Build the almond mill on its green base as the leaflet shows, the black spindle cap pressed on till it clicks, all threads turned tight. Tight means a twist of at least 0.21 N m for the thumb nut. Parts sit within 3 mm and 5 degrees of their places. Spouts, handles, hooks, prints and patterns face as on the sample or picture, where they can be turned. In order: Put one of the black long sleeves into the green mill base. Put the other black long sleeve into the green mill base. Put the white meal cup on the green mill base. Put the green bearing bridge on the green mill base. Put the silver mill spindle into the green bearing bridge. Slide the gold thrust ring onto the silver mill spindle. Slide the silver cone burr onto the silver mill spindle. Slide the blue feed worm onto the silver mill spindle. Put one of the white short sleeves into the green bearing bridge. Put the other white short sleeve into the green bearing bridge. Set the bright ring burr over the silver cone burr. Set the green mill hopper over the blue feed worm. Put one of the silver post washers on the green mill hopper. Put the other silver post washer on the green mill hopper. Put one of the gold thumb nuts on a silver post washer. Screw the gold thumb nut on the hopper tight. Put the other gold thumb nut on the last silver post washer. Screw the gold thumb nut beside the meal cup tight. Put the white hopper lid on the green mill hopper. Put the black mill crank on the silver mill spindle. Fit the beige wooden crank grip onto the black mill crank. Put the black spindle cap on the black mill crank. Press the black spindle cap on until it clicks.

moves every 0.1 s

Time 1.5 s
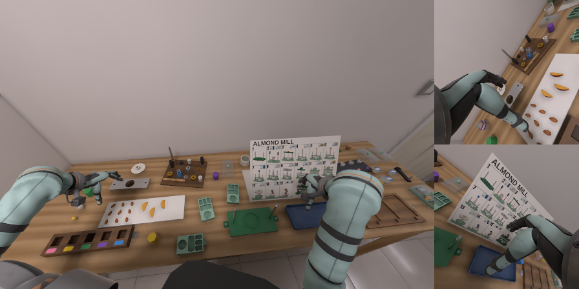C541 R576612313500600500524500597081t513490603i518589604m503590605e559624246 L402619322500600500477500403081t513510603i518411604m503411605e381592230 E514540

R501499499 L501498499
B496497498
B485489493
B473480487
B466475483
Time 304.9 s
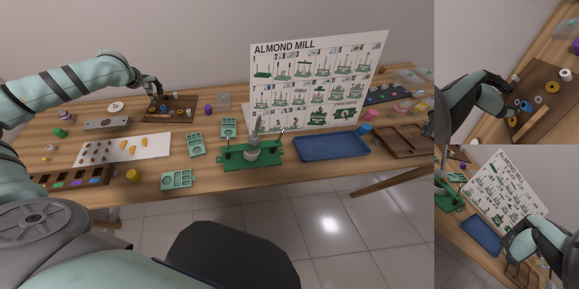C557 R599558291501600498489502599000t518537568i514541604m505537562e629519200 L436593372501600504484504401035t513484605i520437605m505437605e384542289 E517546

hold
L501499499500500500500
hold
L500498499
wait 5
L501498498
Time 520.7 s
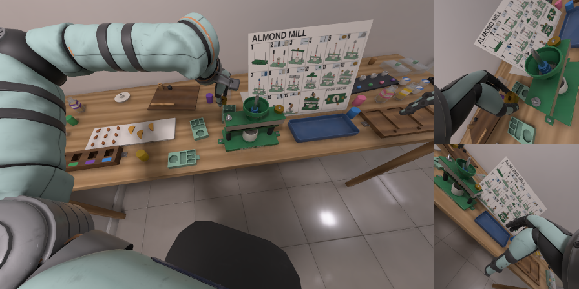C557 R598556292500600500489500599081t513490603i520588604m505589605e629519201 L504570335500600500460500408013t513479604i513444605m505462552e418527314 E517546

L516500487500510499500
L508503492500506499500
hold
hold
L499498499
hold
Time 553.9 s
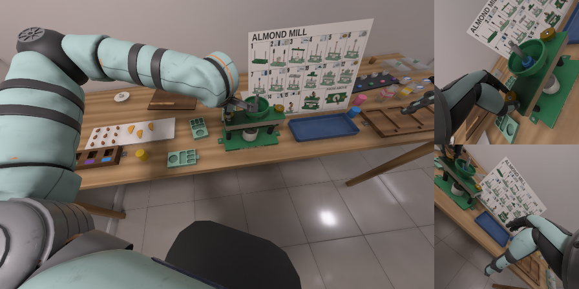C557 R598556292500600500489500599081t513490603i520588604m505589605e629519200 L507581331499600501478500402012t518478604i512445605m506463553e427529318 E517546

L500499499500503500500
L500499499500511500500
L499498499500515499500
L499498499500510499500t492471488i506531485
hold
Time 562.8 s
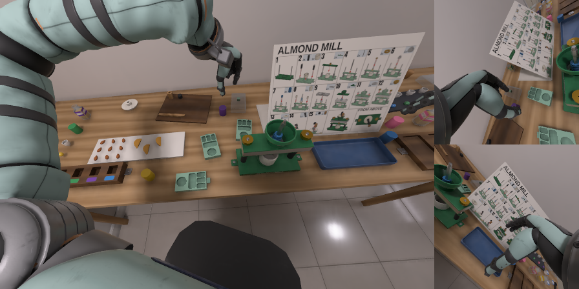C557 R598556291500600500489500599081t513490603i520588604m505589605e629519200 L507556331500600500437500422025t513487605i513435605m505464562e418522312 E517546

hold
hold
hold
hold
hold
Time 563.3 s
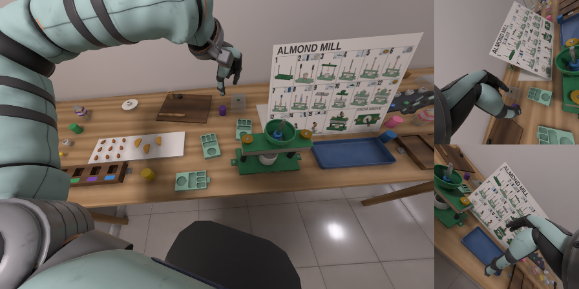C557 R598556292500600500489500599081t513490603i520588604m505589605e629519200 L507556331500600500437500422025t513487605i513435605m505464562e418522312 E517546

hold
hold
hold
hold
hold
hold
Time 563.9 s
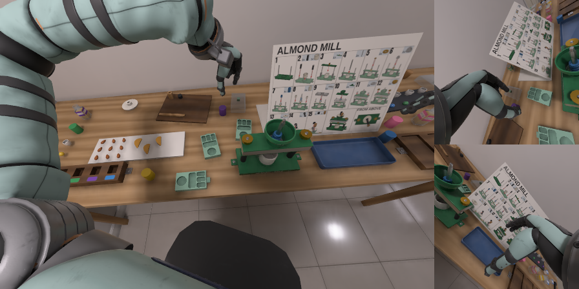C557 R598556292500600500489500599081t513490603i520588604m505589605e629519200 L507556331500600500437500422025t513487605i513435605m505464562e418522312 E517546

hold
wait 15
Lt500503501i501496501m500500505
Lt500511501i503488501m499496520
Lt500518500i504482500m499477537
Lt500520498i503481498m501458537
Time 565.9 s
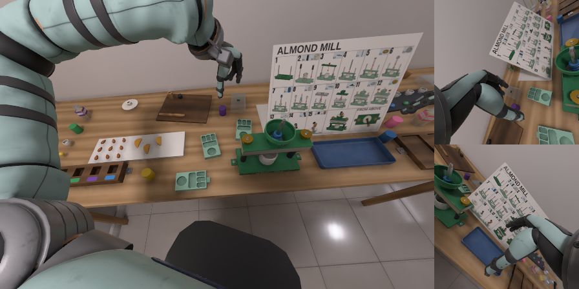C557 R598556292500600500489500599081t513490603i520588604m505589605e629519200 L507556331500600500437500422049t513500606i516420606m505455590e418522312 E517546

Li504488498m503450524
Lt500508498m500469508
Lm500481500
hold
Li501499500m500495500
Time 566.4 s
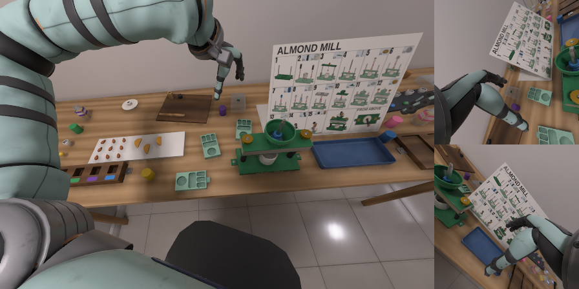C557 R598556292500600500489500599081t513490603i520588604m505589605e629519200 L507556331500600500437500422081t513510603i519411604m505411605e418522312 E517546

Lt500499500i501501500m500502500
L491501503500499500500t500494501i500507501m500509500
L481504508500497500500t500488501i500512501m500512500
L469507513500494500500t500485501m500512500
L459509518501492500500t500487500m500512500
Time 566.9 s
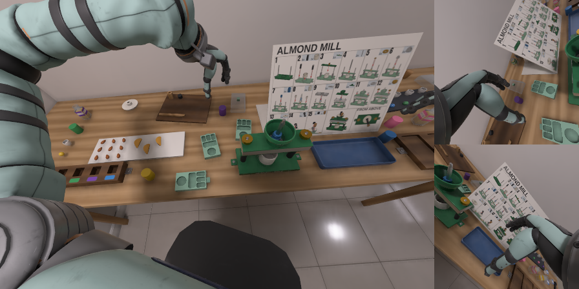C557 R598556292500600500489500599081t513490603i520588604m505589605e629519200 L497559336500600500443500418062t513498605i520424606m505423605e411523309 E517546

L454510521501492500500t500488500i500506499m500512500
L453512522500492500500t500494500i500509499m500510500
L453512522500492500500t500494500i500510499m500505500
L453512522501491500500t500498500i500499500m500501500
L453512522501491500500t500488499i500501500m500505499
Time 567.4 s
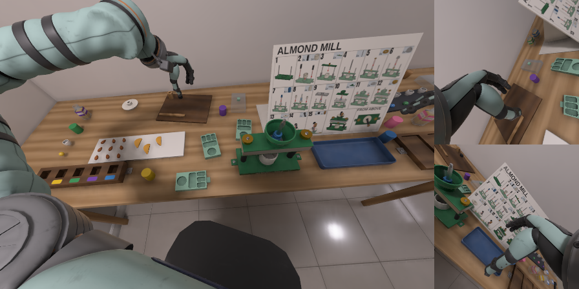C557 R598556292500600500489500599081t513490603i520588604m505589605e629519200 L471566348501600501456502410043t513488604i520431605m505434605e394527297 E517546

L453512521501491500500t500498500i500503500m500502500
L453512521501491501500t500494499m500504499
L453511522500492501500t500503500i500503500m500499500
L453511522500492500500
L453512522501491500500m500498501
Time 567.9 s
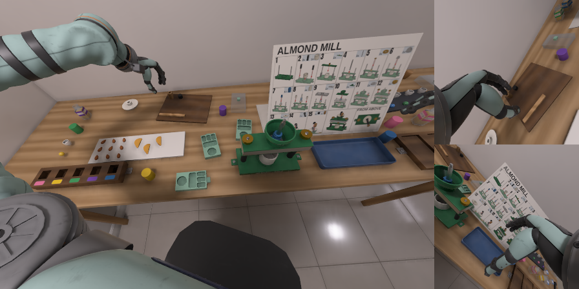C557 R598556292500600500489500599081t513490603i520588604m505589605e629519201 L445574361501600502472502404037t513485604i520435605m505436605e385527286 E517546

L454512521501491500500
L454512521501492500500
L454512521501492501500
L453511521501491501500
L454511522501491500500
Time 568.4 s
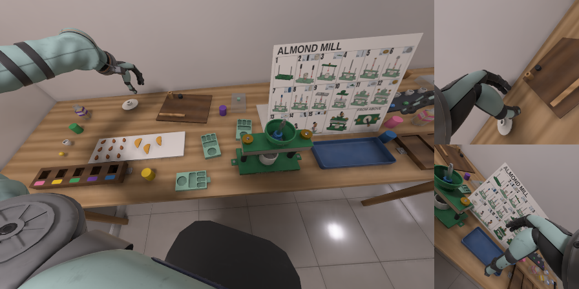C557 R598556292500600500489500599081t513490603i520588604m505589605e629519201 L419581374501600503488503401038t513486604i520435605m505435605e383528283 E517546

L454512522501491500500
L454512522501491500500
L454512521501492500500e506508512
L458516519501492501500e507511515
L465521517501493501500
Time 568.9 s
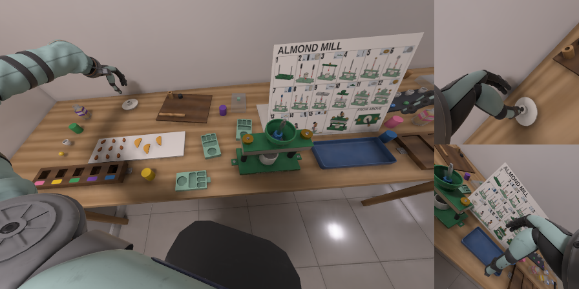C557 R598556292500600500489500599081t513490603i520588604m505589605e629520200 L394590386500600503503503400038t513486604i520435605m505435605e385533288 E517546

L477523511501495500500
L490521505
L499513501
L501504499500500501500
hold
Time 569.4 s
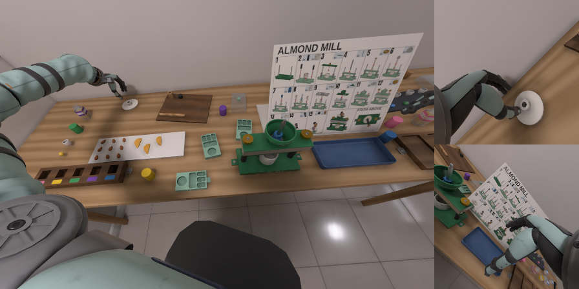C557 R598556292500600500489500599081t513490603i520588604m505589605e629519200 L389598388500600504507504400038t513486604i520435605m505435605e386538291 E517546

hold
hold
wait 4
L501498499
L502497499
hold
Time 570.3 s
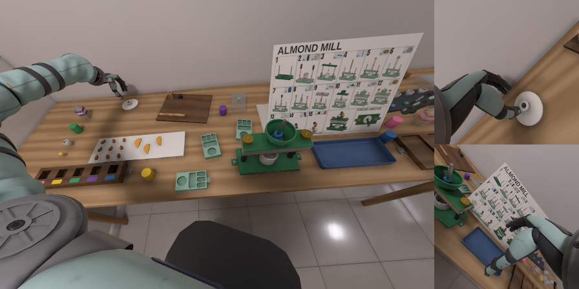C557 R598556292500600500489500599081t513490603i520588604m505589605e629519200 L390598388500600504507504400038t513486604i520435605m505435605e387538291 E517546

hold
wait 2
L500508497
L500518497
L499522498
L499523498t500497500i500503500m500503500
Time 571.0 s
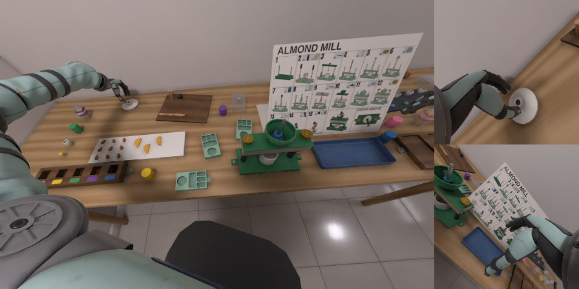C557 R598556292500600500489500599081t513490603i520588604m505589605e629519200 L389605388500600504507504400038t513486604i520435605m505435605e387541292 E517546

L500518498t500495500i500505500m500505500
L501511498m500505500
L500504498i500501500m500502500
Lt501487498i500506499m500506498
Lt502478493i499511497m500510496
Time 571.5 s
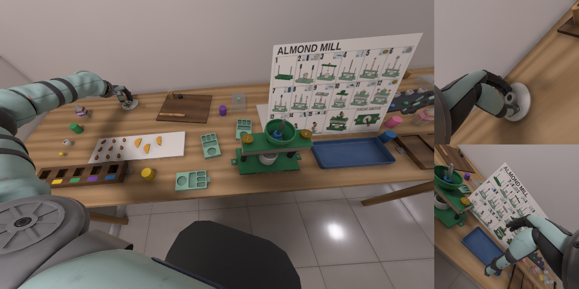C557 R598556292500600500489500599081t513490603i520588604m505589605e629519201 L389611388500600504507504400027t513480604i520440605m505440605e387544293 E517546

Lt502479494m500510497
Lt502477491i499512497m500512496
Li498512497
Lt502476490i498514496m499514495
Lt502476489i498515495m499515494
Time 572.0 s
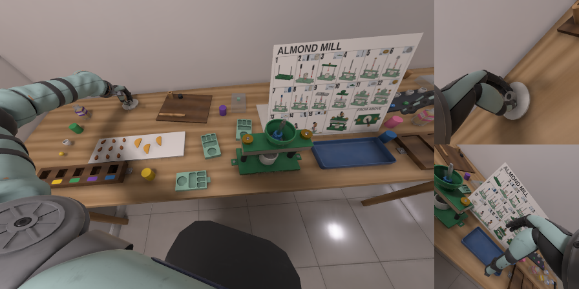C557 R598556292500600500489500599081t513490603i520588604m505589605e629519201 L389611388500600504507504400015t514472603i520444605m505444604e387544293 E517546

hold
Lt502476489m500513494
Lt502478490i498512496m500513495
Lt502479492m500512496
Lt501481493i498510497m500511496
Lt501482493m500510496
Lt501483494i498509498
Lt501485495i498508498m501509497
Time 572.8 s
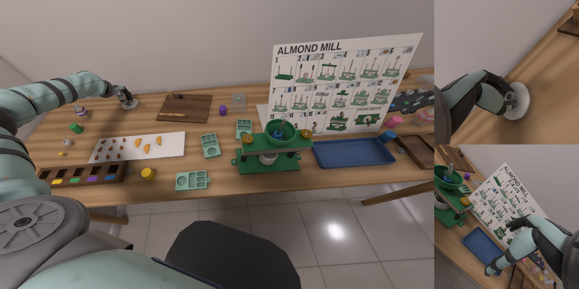C557 R598556292500600500489500599081t513490603i520588604m505589605e629519201 L389611388500600504507504400015t514472603i521445605m504445605e387544293 E517546

Lt501486495m501508497
Lt501486495
Lt501487496i498507498m500507497
hold
hold
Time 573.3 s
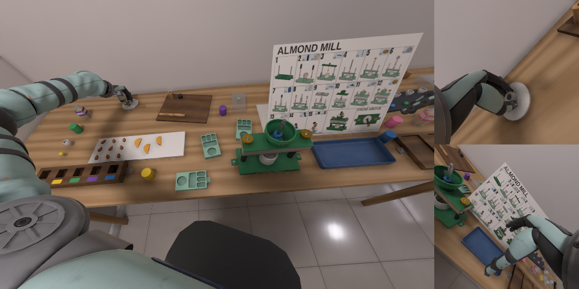C557 R598556292500600500489500599081t513490603i520588604m505589605e629519201 L389611388500600504507504400016t513473604i520445605m505445605e387544293 E517546

Lt501486495
Lt501484495i499508498m500508497
Lt501483494i499509497m500509497
Lt501482493i499510497m500510496
hold
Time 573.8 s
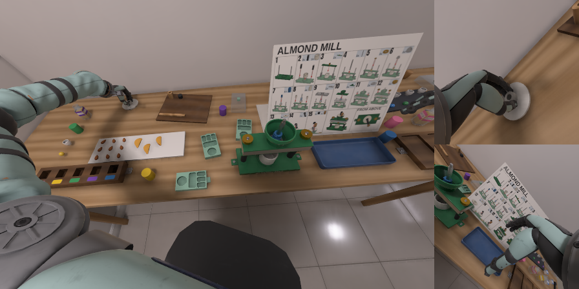C557 R598556292500600500489500599081t513490603i520588604m505589605e629519201 L389611388500600504507504400015t513473603i520445605m505445605e387544293 E517546

Lt501483493i498509497m500509496
Lt501484494
hold
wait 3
L500492499
L500483499
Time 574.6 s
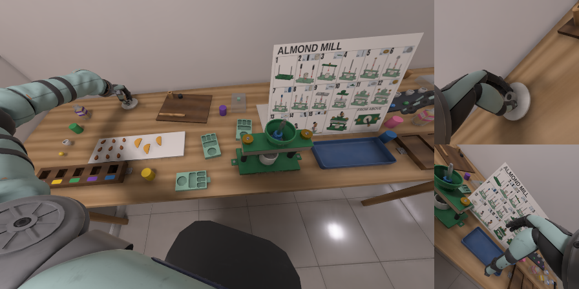C557 R598556292500600500489500599081t513490603i520588604m505589605e629519200 L389609387500600504507504400015t513473603i520445605m505445604e387543293 E517546

L500471499
L502462498
L508456495500502499500
L515454492500503499500
L528464486500505500500
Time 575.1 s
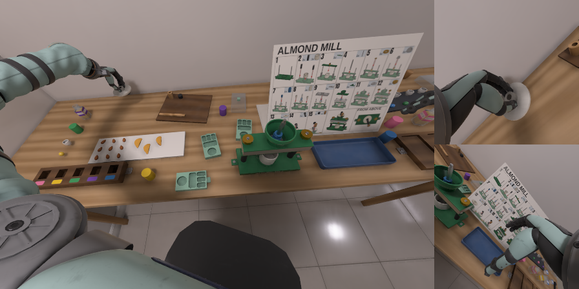C557 R598556292500600500489500599081t513490603i520588604m505589605e629519200 L394588385500600504503504400015t513473603i520445605m505445604e385535288 E517546

L540476480500508500500
L545483477500509500500
L547487477500509500500
L548488477500509499500
L548488477499509499500
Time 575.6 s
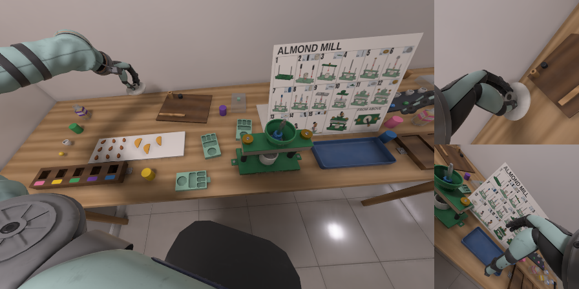C557 R598556292500600500489500599081t513490603i520588604m505589605e629519201 L419580373500600505487505401015t513473603i520445605m505445604e382528283 E517546

L547489476499509500500
L548489476500510500500
L548488477500510499500e505497507
L548488477499509499500
L547488476499509499500
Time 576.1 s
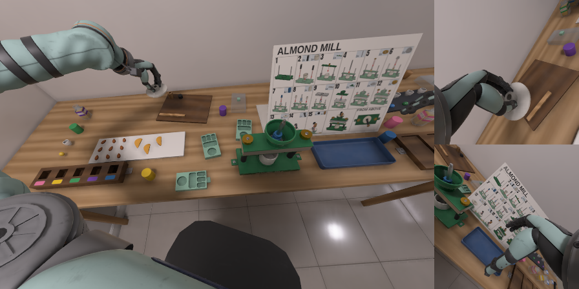C557 R598556292500600500489500599081t513490603i520588604m505589605e629519201 L446574361501600504470504405015t513473603i520445605m505445604e384527285 E517546

L547488476499510499500
L547488477500509500500
L547488477500509500500
L547488477500509499500
L546488477500509499500
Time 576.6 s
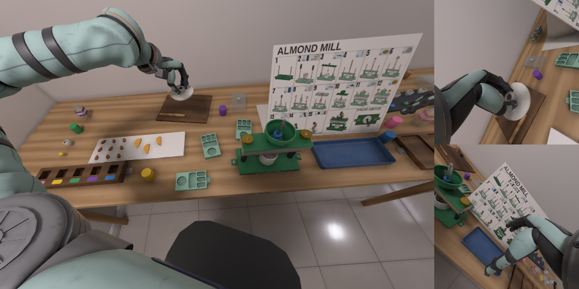C557 R598556292500600500489500599081t513490603i520588604m505589605e629519201 L472568348502600504454504411015t513473603i520445605m505445604e391528294 E517546

L546488477500509500500e524498524
L546488477499509500500
L546487477499509499500
L546488477500510499500
L546488477500510500500
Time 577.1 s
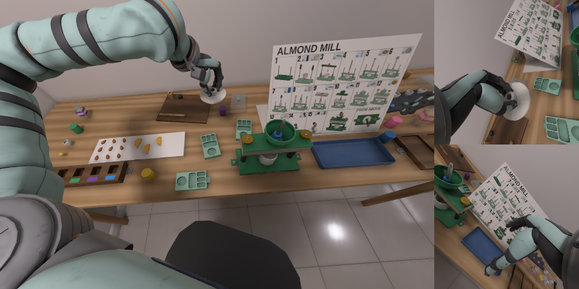C557 R598556292500600500489500599081t513490603i520588604m505589605e629519201 L498562336502600503439504421015t513473603i520445605m505445604e406527308 E517546

L546488477500509500500
L546488477500509499500
L546488476500509499500t502483494
L545488477500509499500
L545488477500509499500
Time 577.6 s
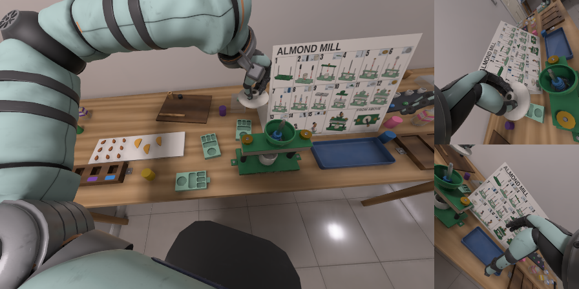C557 R598556292500600500489500599081t513490603i520588604m505589605e629519201 L524556323502600503426503433015t514473603i520445605m505445604e429523317 E517546

L543488478500508499500
L539490480500508499500
L528495485500506499500
L516501491500503499500
L506501496
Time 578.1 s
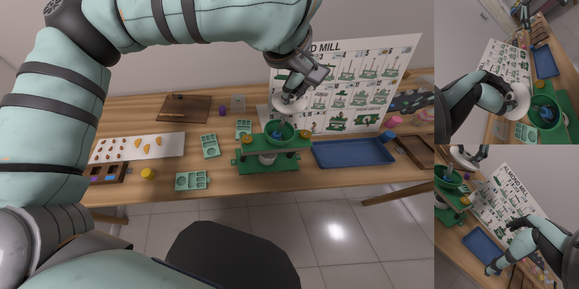C557 R598556292500600500489500599081t513490603i520588604m505589605e629519201 L541555315503600502419503441015t514473603i520445605m505445604e447521318 E517546

L500500498
hold
hold
hold
hold
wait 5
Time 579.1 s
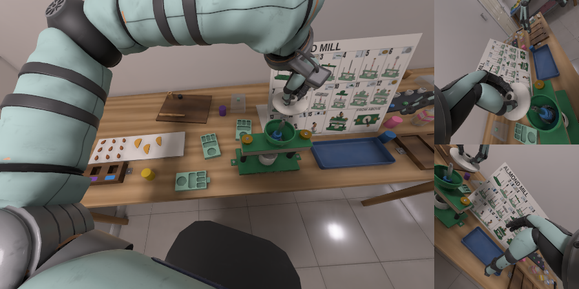C557 R598556292500600500489500599081t513490603i520588604m505589605e629519200 L541555315503600502419504441015t514473603i520445605m505445604e448521318 E517546

L497498500
hold
hold
L498499499
hold
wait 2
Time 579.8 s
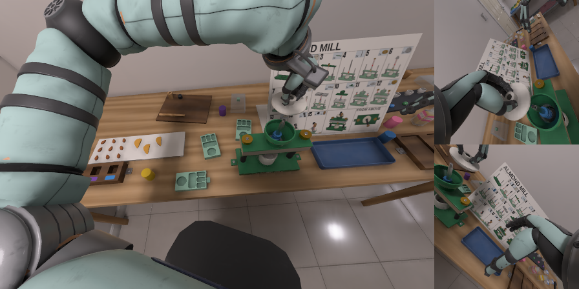C557 R598556292500600500489500599081t513490603i520588604m505589605e629519200 L540555315503600502419504441015t514473603i520445605m505445604e447521318 E517546

L496501490
L493504481
L493505481
L494506486500501500500
L496504492
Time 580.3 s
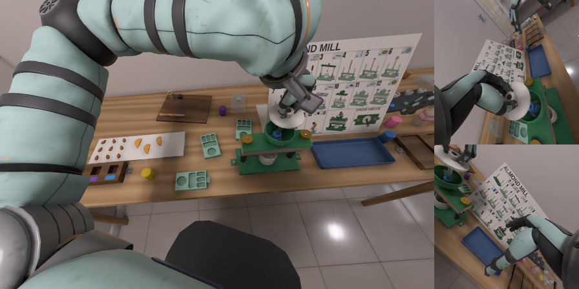C557 R598556292500600500489500599081t513490603i520588604m505589605e629519201 L538558308503600502419504442015t514473603i520445605m505445604e447520318 E517546

hold
hold
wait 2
L499499499
L499501499500499500500
L499503500
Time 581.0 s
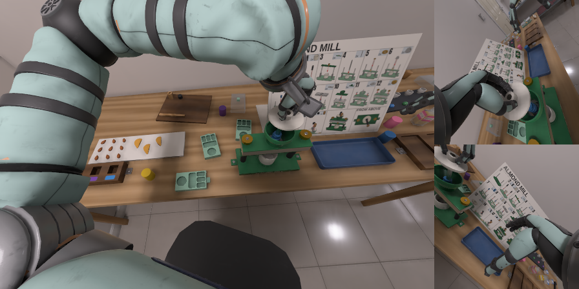C557 R598556292500600500489500599081t513490603i520588604m505589605e629519201 L538559308503600502419504441015t514473603i520445605m505445604e447521318 E517546

L499504499
L499504499
L498503499
L498502499
hold
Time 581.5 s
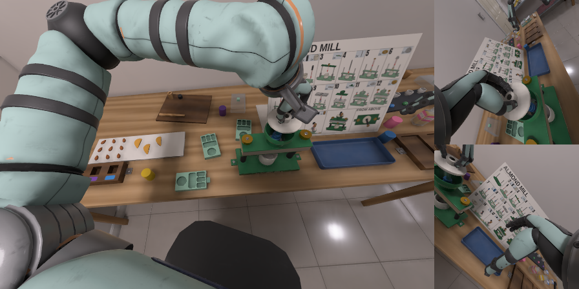C557 R598556292500600500489500599081t513490603i520588604m505589605e629519201 L538561308503600502419504441015t514473603i520445605m505445604e447522319 E517546

hold
hold
L499506499
L499514499
L498515499
L498512499
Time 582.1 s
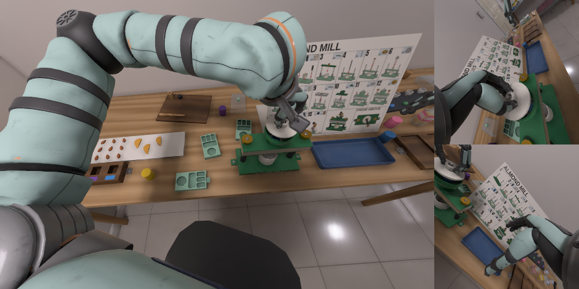C557 R598556292500600500489500599081t513490603i520588604m505589605e629519201 L538567308503600502419504441015t514473603i520445605m505445604e447525319 E517546

L499509499
L499506499t501487496i499507498m500506498
Lt500496499i500502500m500502500
L499500499t500501500i500499500m500499500
Lt500501500i500499500m500499500
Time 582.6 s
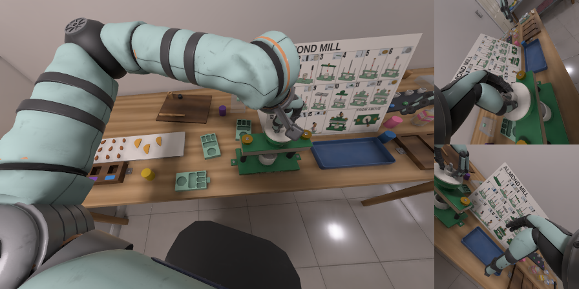C557 R598556292500600500489500599081t513490603i520588604m505589605e629519201 L538570308503600502419504441017t514474604i521445605m505444605e447527320 E517546

Lt500502500i500498500m500498500
Lt500502500i500498500m500498500
Lt500507500i499494500m500495500
Lt500508501m500495500
Lt499509501m500497500
Lt499508501i500499500
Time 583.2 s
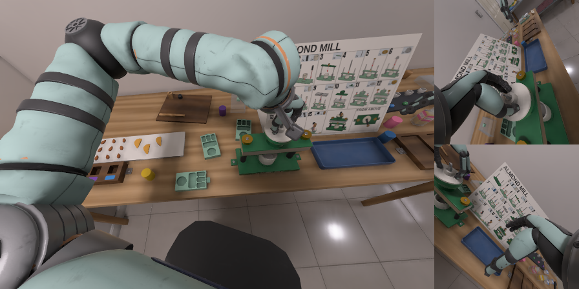C557 R598556292500600500489500599081t513490603i520588604m505589605e629519201 L538570308503600502419504441031t513482604i520438605m505438605e447527320 E517546

hold
Lt499505500
Lt499504500
hold
hold
Lt499501500
hold
hold
Lt500500501
Lt500499501
hold
Lt500499500
Lt500499500
Lt500498500
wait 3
Lt500497499
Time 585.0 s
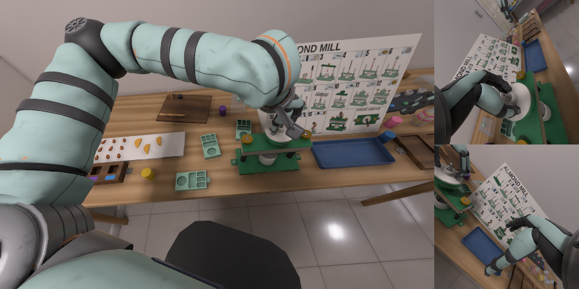C557 R598556292500600500489500599081t513490603i520588604m505589605e629520201 L538570308503600502419503441034t513485605i520438605m505438605e448527320 E517546

hold
hold
hold
hold
hold
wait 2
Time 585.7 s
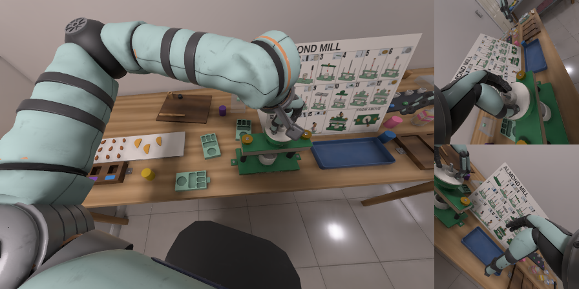C557 R598556292500600500489500599081t513490603i520588604m505589605e629520201 L538570308503600502419504441031t513482604i520438605m505438605e448527320 E517546

Lt500500501
Lt500501501
hold
hold
Lt500502500
hold
hold
Lt500502500
Lt500503500
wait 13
Lt501501501
hold
Lt501500501
hold
hold
hold
Lt500501500
hold
hold
Lt500500499
hold
hold
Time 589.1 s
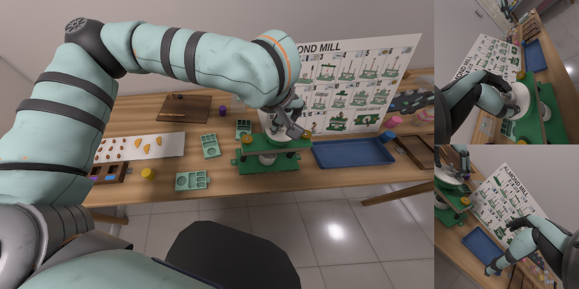C557 R598556292500600500489500599081t513490603i520588604m505589605e629520201 L538570308503600502419504441033t513484604i520438605m505438605e448527320 E517546

hold
hold
hold
hold
hold
hold
hold
hold
Lt500500501
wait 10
Lt499501499
hold
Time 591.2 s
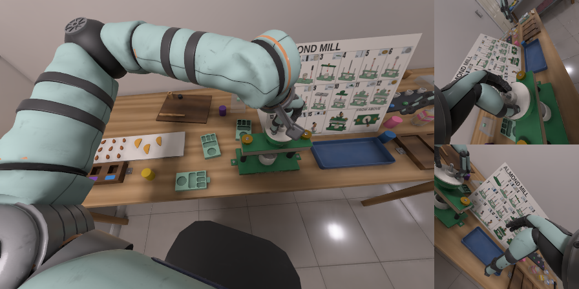C557 R598556292500600500489500599081t513490603i520588604m505589605e629520201 L538570308503600502419504441033t513483604i520438605m505438605e448527320 E517546

hold
hold
L498490500
L498480500
L499471499
L499466498t500500501
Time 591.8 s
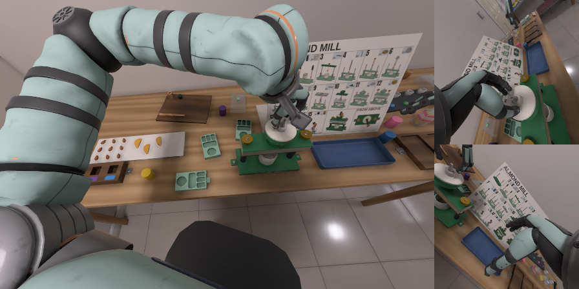C557 R598556292500600500489500599081t513490603i520588604m505589605e629519200 L538563308503600502419504441033t512484604i520438605m505438605e447522319 E517546

L499470498
L499478499
L498488500t501499500
hold
hold
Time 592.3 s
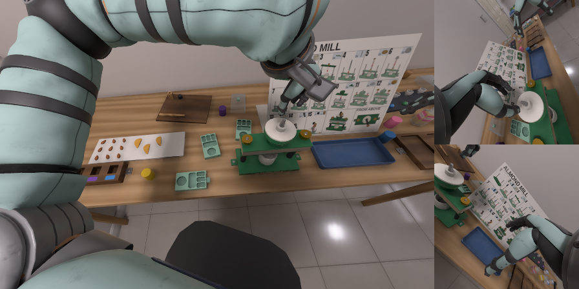C557 R598556292500600500489500599081t513490603i520588604m505589605e629519201 L538553308503600502419504441033t513484605i520438605m505438605e446517317 E517546

L499499499
hold
B501499500
B503495499
B506490498
B509485498
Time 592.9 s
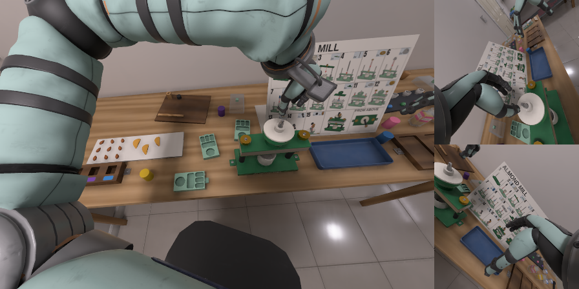C557 R598556292500600500489500599081t513490603i520588604m505589605e630520201 L538553308504600502419504441032t513483605i520438605m505438605e448517317 E517546

B511480497
B514475496
B517470495
B520466494
B522462493
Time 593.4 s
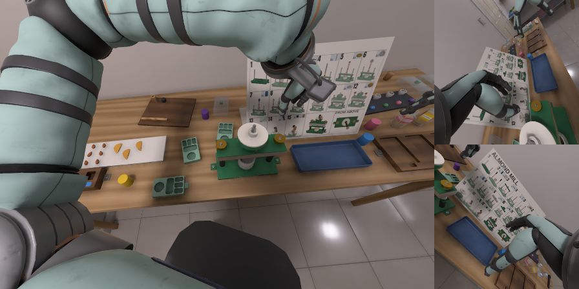C557 R598556292500600500489500599081t513490603i520588604m505589605e630520201 L538553308503600502419504441032t513483605i520438605m505438605e447517317 E517546

B524458493
B526454492
B528451491
B529447491
B531445491
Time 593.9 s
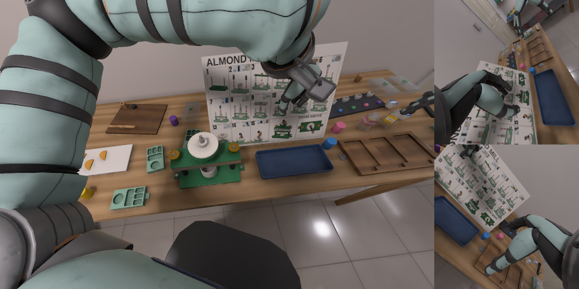C557 R598556292500600500489500599081t513490603i520588604m505589605e629520201 L538553308503600502419504441032t513483605i520438605m505438605e447517317 E517546

B532443491
B534441490
B534439489
B535438489
B535438490
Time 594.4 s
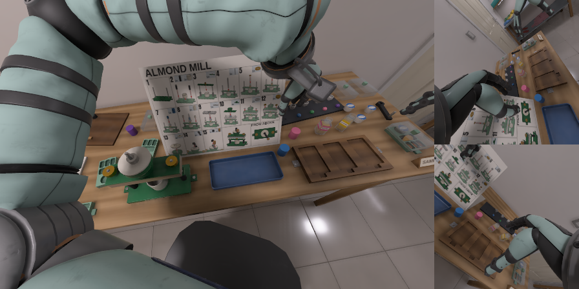C557 R598556292500600500489500599081t513490603i520588604m505589605e629519200 L538553308503600502419504441032t513483605i520438605m505438605e447517317 E517546

B535438490
B535438489
L498498499 B535438489
B534440490
B533442490
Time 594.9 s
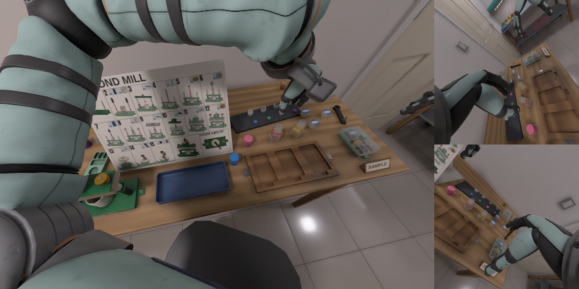C557 R598556292500600500489500599081t513490603i520588604m505589605e629519200 L538553308503600502419504441032t513483605i520438605m505438605e446517317 E517546

B532444490
B530446491
B529448492
B528451492
B526455492
